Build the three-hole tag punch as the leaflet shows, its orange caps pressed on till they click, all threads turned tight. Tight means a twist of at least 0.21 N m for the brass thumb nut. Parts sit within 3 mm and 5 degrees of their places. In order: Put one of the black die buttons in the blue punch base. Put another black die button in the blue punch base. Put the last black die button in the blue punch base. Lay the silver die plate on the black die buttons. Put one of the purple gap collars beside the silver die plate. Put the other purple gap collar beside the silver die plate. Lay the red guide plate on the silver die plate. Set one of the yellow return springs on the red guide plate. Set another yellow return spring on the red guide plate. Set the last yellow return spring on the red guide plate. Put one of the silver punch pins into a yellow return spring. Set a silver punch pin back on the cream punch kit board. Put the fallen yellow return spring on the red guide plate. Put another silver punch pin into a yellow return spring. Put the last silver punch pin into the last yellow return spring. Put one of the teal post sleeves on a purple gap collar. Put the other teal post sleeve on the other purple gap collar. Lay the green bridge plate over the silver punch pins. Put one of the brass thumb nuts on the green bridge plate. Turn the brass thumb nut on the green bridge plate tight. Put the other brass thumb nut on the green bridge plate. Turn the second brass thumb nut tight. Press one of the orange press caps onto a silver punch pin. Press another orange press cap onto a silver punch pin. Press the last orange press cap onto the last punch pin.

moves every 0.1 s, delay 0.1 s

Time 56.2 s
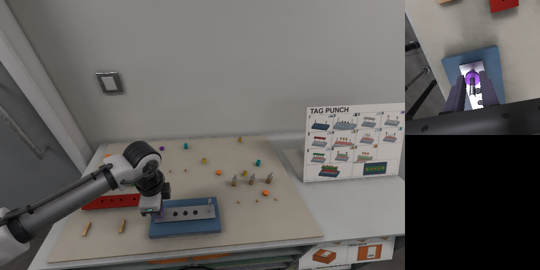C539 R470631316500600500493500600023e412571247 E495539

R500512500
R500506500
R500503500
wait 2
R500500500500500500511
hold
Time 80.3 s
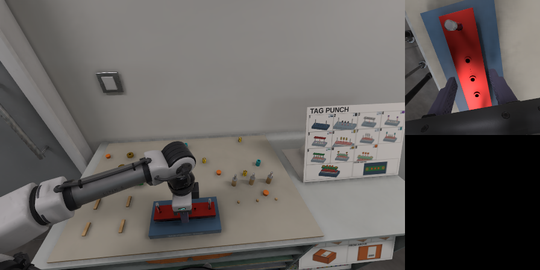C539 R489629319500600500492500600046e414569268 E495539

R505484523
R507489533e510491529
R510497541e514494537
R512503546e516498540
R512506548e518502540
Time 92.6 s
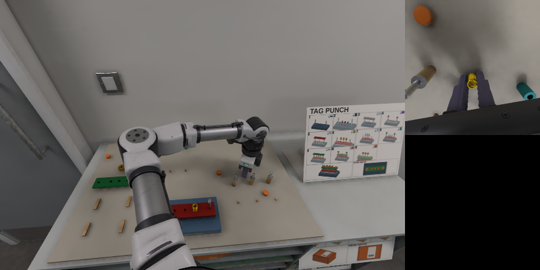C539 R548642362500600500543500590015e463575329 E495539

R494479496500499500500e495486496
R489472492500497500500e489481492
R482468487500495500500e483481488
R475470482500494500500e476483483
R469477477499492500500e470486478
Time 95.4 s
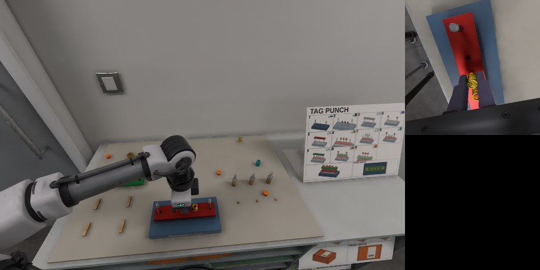C539 R489627318499600500493500600015e414568268 E495539

R500505500e499499499
R500505500
R500505500
R500500500
hold
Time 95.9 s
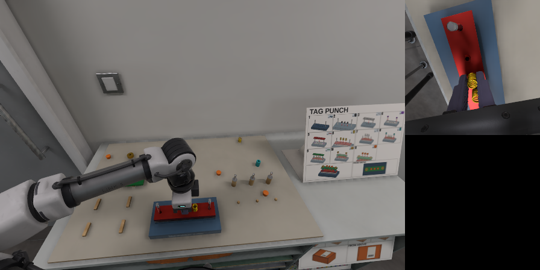C539 R489629318499600500493500600015e414568268 E495539

hold
hold
hold
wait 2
R500501499
hold
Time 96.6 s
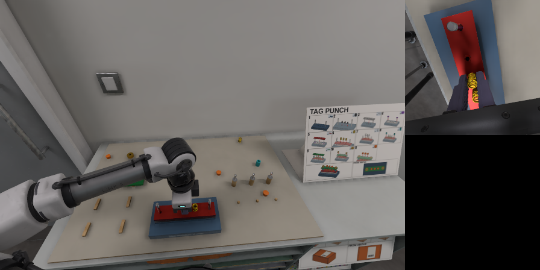C539 R489629318499600500493500600015e414568268 E495539

R499501500
R500501500
R500503500
R500503500
hold
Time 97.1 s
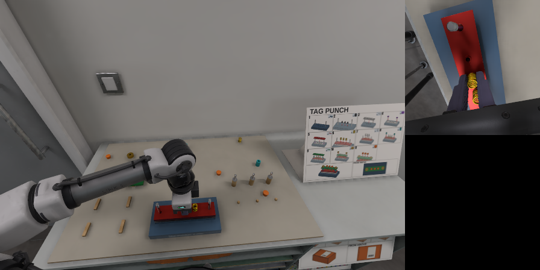C539 R489630318499600500493500600015e414569268 E495539

hold
R500501500500500500511
hold
hold
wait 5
R500494500
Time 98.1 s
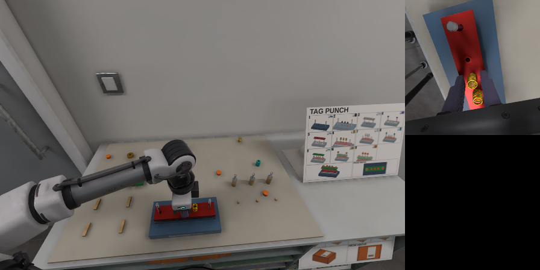C539 R489630318499600500493500600026e414569268 E495539

R500487501500500500510
R502480504500499500500
R505477509500497500500
R512479519500494500500
R517486529500491500500e514484534
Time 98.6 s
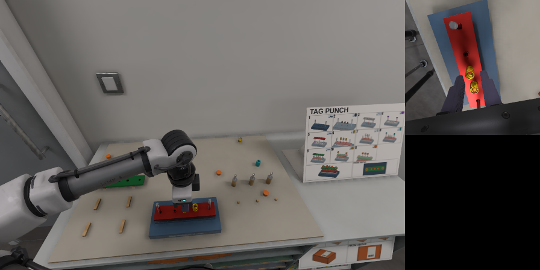C539 R491621321500600500490500599036e416564272 E495539

R523495538500488500500e519486543
R527502543500487500500e523490548
R529506545500486500500e526494549
R529507546500486500500e529496547
R529507546501486500500e530499543
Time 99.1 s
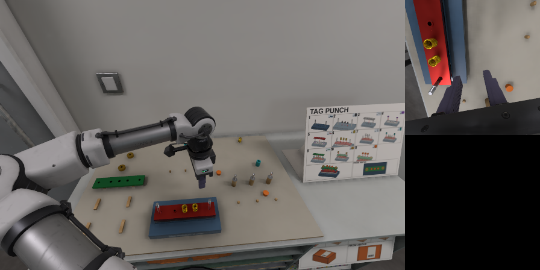C539 R504620342500600499467501595036e429559297 E495539

R529506547501486500500e532501541
R529506547501485500500e534503539
R529507546501485501500e535504536
R528508546501486501500e537505534
R528507547501486500500e538506531
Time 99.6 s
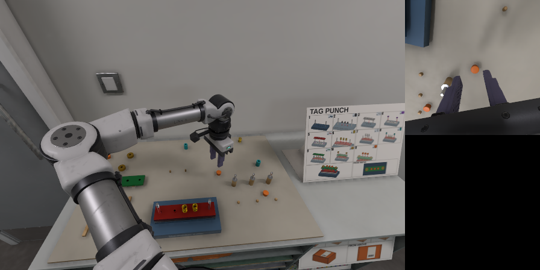C539 R520623366499600500444500583036e448560317 E495539

R528507547501486500500e540507529
R529507546501486500500e542509527
R529507546501486500500e546510526
R529507547501486500500e548512523
R529507547501486500500e553512521
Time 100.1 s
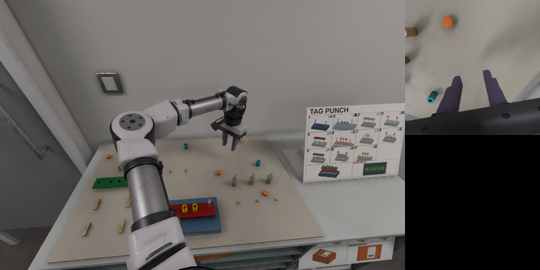C539 R536625391500600500425500566036e472565331 E495539

R528508546501486501500e558513518
R526509543501487501500e560514514
R522510537501488500500
R516511527501491500500
R509513517501495501500
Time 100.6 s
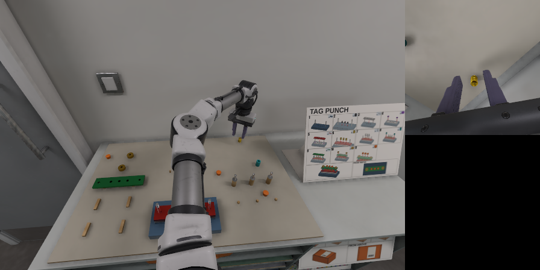C539 R550629412500600499411501546036e501573338 E495539

R504511509501498501500
R501507504501499500500
R499503501
hold
R500501500
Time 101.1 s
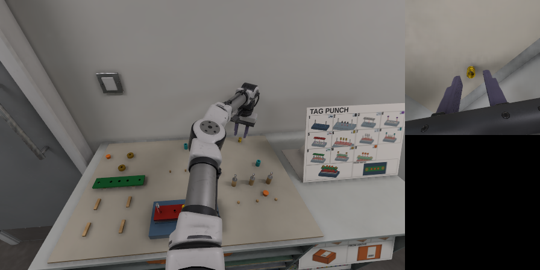C539 R552633416500600500410500543036e505575338 E495539

hold
hold
hold
R501503500
R502508500
R502513500
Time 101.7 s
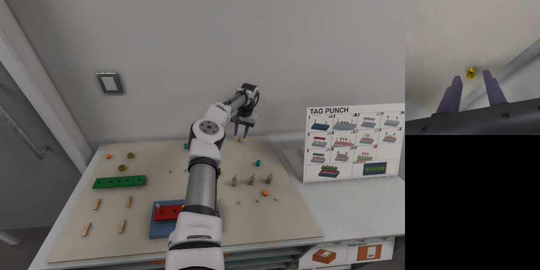C539 R552634416500600500410500543036e506576338 E495539

R501516500
R501514499
R501510499
R500506500
hold
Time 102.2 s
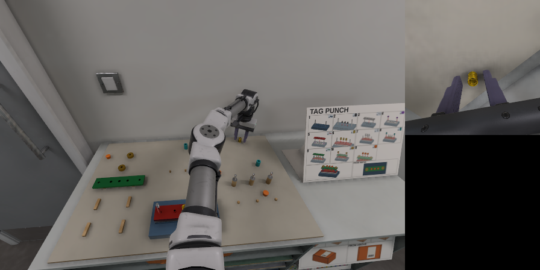C539 R553641415500600500410500543036e506580338 E495539

hold
R500499500500500500464
hold
hold
hold
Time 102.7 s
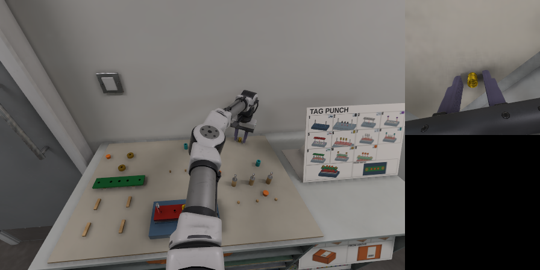C539 R553641415500600500410500543019e506580338 E495539

hold
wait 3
R499496499
R497491496500501500500
R492486489500504500500
R486484481500506500500e462483498
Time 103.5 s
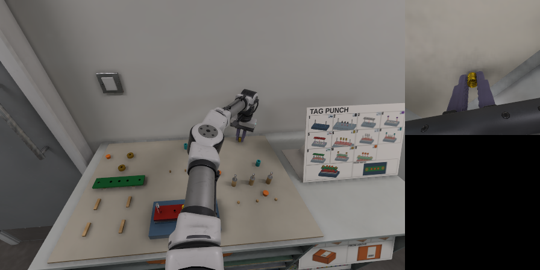C539 R552639414500600500410500544015e501577338 E495539

R478485471500509499500e448480495
R473488462499511499500e441481489
R469490457499513499500e440485485
R469491455499513500500e444487481
R469492455498514500500e449487478
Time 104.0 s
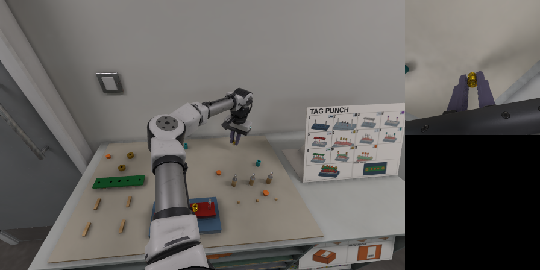C539 R538632397500600502420499561015e471568332 E495539

R468492455498514500500e453488476
R468492455499514500500e454489473
R468491455499514500500e457490471
R468492455499513499500e458493468
R468492456499513499500e461493466
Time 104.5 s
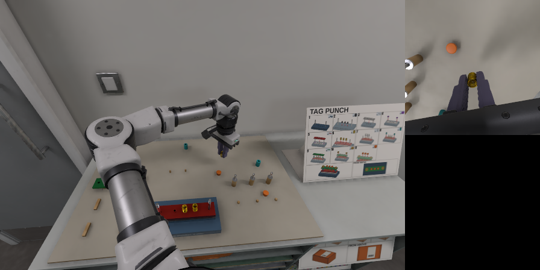C539 R522628373500600501438499578015e447562317 E495539

R468492456499514500500e464492464
R469492455499514500500
R469492455499514500500
R468492456499514500500
R468492456499514500500e470500453
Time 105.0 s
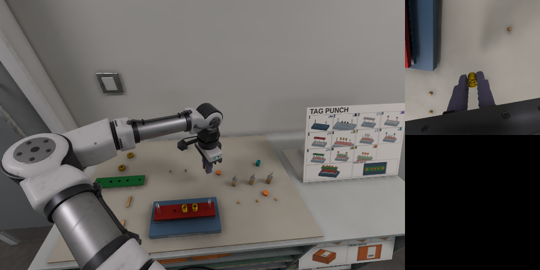C539 R504624350500600501459499591015e428560296 E495539

R468492456499513499500e473499449
R469492456500513499500
R470494457500514500500
R472499461499512500500
R476505467499510500500
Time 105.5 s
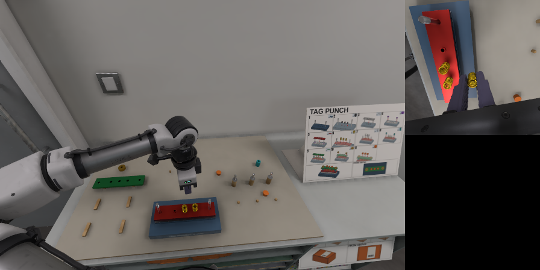C539 R488621327500600501483499599015e415563268 E495539

R483511476500507500500e493509466
R490513486500505500500
R495511493
R498507498
R500503500
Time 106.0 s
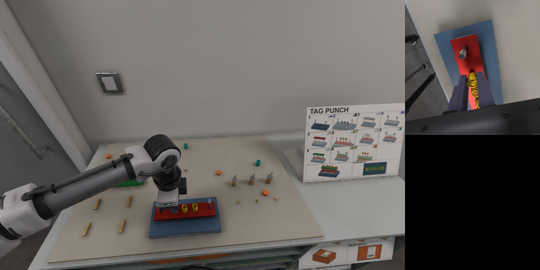C539 R481626317500600500492500600015e413567257 E495539

hold
hold
hold
R500501500
R500502500
R500503500
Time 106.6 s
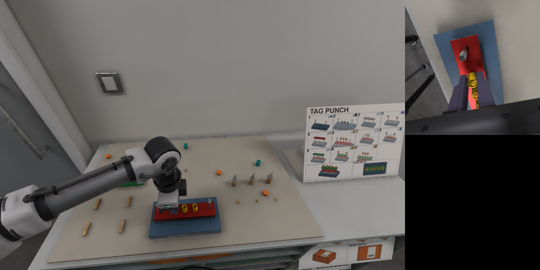C539 R481627317500600500492500600015e413567257 E495539

R500504500
R500505500
R500505500
R500504500
R500500500
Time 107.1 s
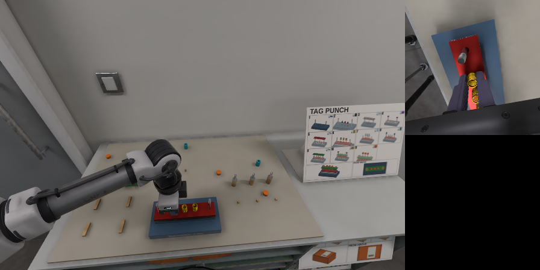C539 R481629318500600500492500600015e413568258 E495539

hold
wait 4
R500500500500500500511
hold
hold
hold
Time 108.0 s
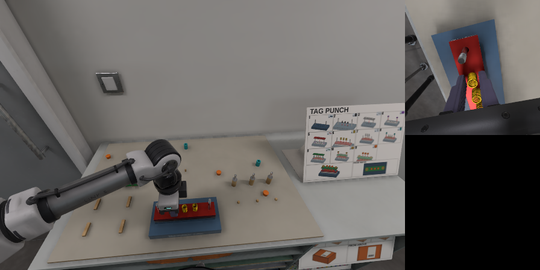C539 R481629317500600500492500600026e413568258 E495539

hold
hold
R500494500
R501487501
R506481504500500500503
R512479508
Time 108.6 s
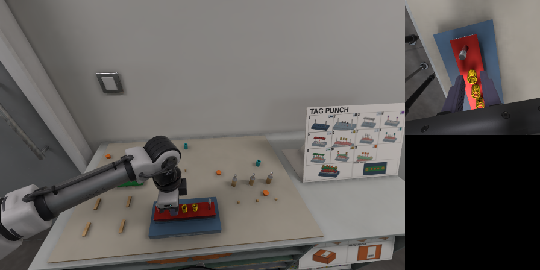C539 R482624318500600500492500600026e413566259 E495539

R522482515
R532487521e514483545
R541494526e520482555
R546500529
R547503530500500500500
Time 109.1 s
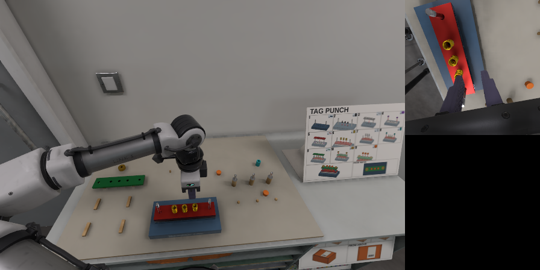C539 R500618329500600500492500600029e422558283 E495539

R547503531500500500500e534494557
R547502531e539494553
R547503530e539496547
R543505527
R538506524501500500500
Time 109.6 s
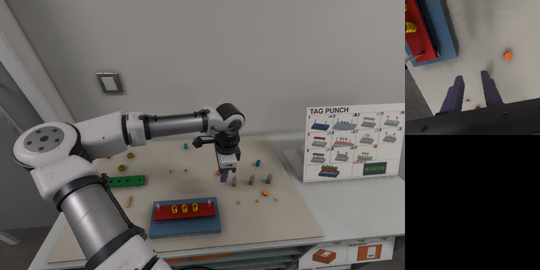C539 R525620345500600500492500600029e441556310 E495539

R528508518
R518510512500500500500
R509509506
R503507502
hold
